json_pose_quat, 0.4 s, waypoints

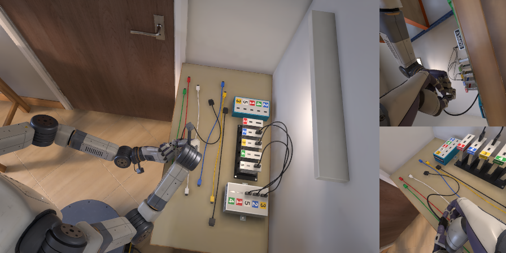R 574 -271 892, 8 73 -68, 65 -55 -52, 10, tips 19 29 106, 18 64 108, 6 45 62, -10 43 56, -22 42 51. L 553 -270 892, 93 -37 -3, 31 82 -48, 0, tips 16 -38 122, 17 -57 123, 6 -44 73, -10 -40 65, -21 -39 59. Base. Camera 207 -480 2000, 37 17 -91, 50 -86 4
{"right": {"position": [0.574, -0.271, 0.892], "rotation": [0.361, -0.864, -0.306, -0.173], "gripper": 0.010, "thumb": [0.019, 0.029, 0.106], "index": [0.018, 0.064, 0.108], "middle": [0.006, 0.045, 0.062], "ring": [-0.010, 0.043, 0.056], "little": [-0.022, 0.042, 0.051]}, "left": {"position": [0.553, -0.270, 0.892], "rotation": [0.631, -0.046, 0.716, -0.296], "gripper": 0.000, "thumb": [0.016, -0.038, 0.122], "index": [0.017, -0.057, 0.123], "middle": [0.006, -0.044, 0.073], "ring": [-0.010, -0.040, 0.065], "little": [-0.021, -0.039, 0.059]}, "base": [0.000, 0.000, 0.000]}

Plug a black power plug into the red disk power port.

{"right": {"position": [0.574, -0.271, 0.891], "rotation": [0.361, -0.864, -0.305, -0.173], "gripper": 0.000, "thumb": [0.019, 0.039, 0.102], "index": [0.019, 0.055, 0.104], "ring": [-0.010, 0.044, 0.055], "little": [-0.021, 0.042, 0.051]}, "left": {"position": [0.559, -0.271, 0.891], "rotation": [0.630, -0.047, 0.716, -0.295], "thumb": [0.017, -0.049, 0.119], "index": [0.018, -0.047, 0.120], "middle": [0.006, -0.044, 0.069], "ring": [-0.010, -0.040, 0.061], "little": [-0.020, -0.041, 0.056]}}
